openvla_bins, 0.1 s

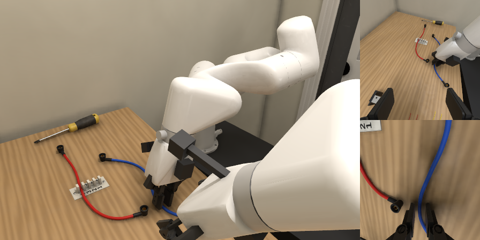R -39 177 720, -21 91 35, 76 -7 65, 19. L 13 133 467, -50 31 81, 65 -48 59, 89. Camera 547, 0 -86 -51

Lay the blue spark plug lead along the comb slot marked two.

128 129 128 128 128 128 0 128 128 128 128 128 128 255
